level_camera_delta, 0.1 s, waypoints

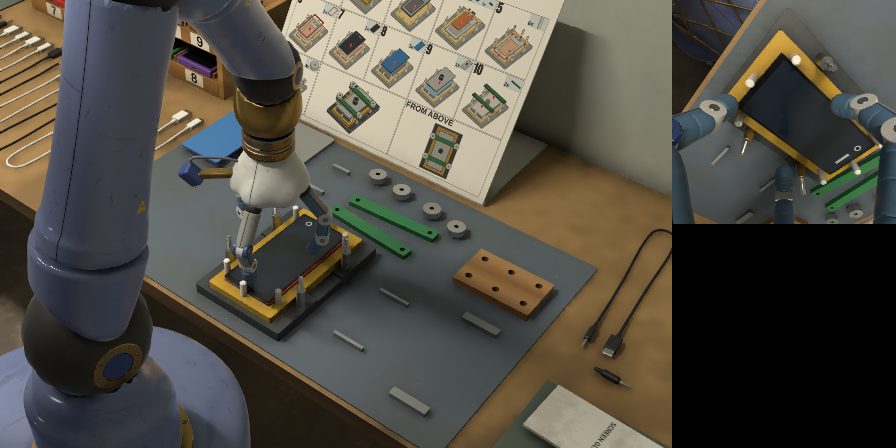R -63 789 878, -1 100 0, 43 0 90, 86, tips 0 -51 146, 44 26 147, -44 25 147. Base. Camera 865, 1 65 76, 100 -2 0

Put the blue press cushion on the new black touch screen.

R500485505500500500505t500497500i502501500m498501500 B500500499
